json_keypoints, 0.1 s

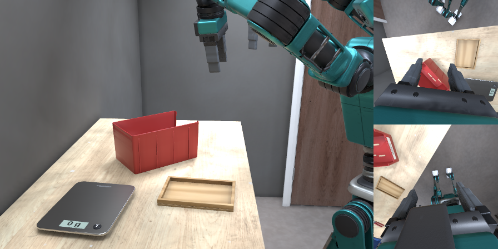R 403 75 354, 0 0 -100, 0 -100 0, 94. L 328 357 333, 4 -26 -97, -47 85 -25, 60. Camera -342 1033 482, 72 -61 -32, -65 -76 0
{"right": {"points": [402.5, 75.1, 474.1, 402.5, 132.3, 354.2, 402.5, 18.3, 354.0]}, "left": {"points": [322.5, 387.6, 448.9, 308.8, 390.6, 323.2, 346.8, 323.0, 342.9]}}

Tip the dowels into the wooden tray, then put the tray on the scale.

{"right": {"points": [402.4, 75.2, 474.2, 402.4, 132.4, 354.3, 402.4, 18.4, 354.1]}, "left": {"points": [332.8, 414.5, 433.3, 319.4, 402.9, 308.0, 369.9, 346.3, 333.4]}}
